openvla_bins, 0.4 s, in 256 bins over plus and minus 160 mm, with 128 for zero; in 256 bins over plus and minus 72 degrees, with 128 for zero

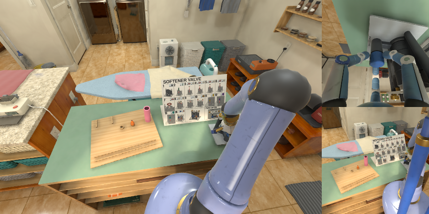R 392 152 783, 37 56 74, 21 -83 52, 38, tips 0 -25 145, 23 15 146, -24 15 146. Base. Camera 750, 0 -69 -72

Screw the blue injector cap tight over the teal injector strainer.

128 128 128 128 115 115 73 128 126 129 128 128 128 128 128 129 128 128 128
